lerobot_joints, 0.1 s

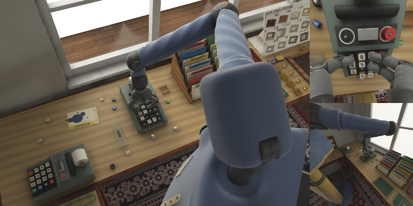R joints 57 71 -88 113 -71 -22 -94, 506 -491 89, -5 -5 -100, -72 -69 7, 35, tips 0 -30 158, 15 28 160, -15 27 160. Torso joints 907. Base. Camera 140 209 1357, 21 -50 -84, -90 -44 3
{"j1.pos": 56.9, "j2.pos": 71.0, "j3.pos": -88.3, "j4.pos": 113.5, "j5.pos": -70.5, "j6.pos": -21.7, "j7.pos": -94.4, "grip.pos": 23, "thumb_x.pos": 0.0, "thumb_y.pos": -29.7, "thumb_z.pos": 158.4, "index_x.pos": 15.2, "index_y.pos": 28.0, "index_z.pos": 160.2, "middle_x.pos": -15.2, "middle_y.pos": 27.5, "middle_z.pos": 159.7, "t1.pos": 906.5, "forward.pos": 0.0, "left.pos": 0.0, "turn_left.pos": 0.0}

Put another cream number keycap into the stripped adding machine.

{"j1.pos": 59.6, "j2.pos": 71.1, "j3.pos": -89.2, "j4.pos": 114.6, "j5.pos": -72.3, "j6.pos": -20.6, "j7.pos": -93.8, "grip.pos": 23, "thumb_x.pos": 0.0, "thumb_y.pos": -29.6, "thumb_z.pos": 158.4, "index_x.pos": 15.2, "index_y.pos": 28.6, "index_z.pos": 159.6, "middle_x.pos": -15.2, "middle_y.pos": 27.4, "middle_z.pos": 159.4, "t1.pos": 905.6, "forward.pos": 0.0, "left.pos": 0.0, "turn_left.pos": 0.0}
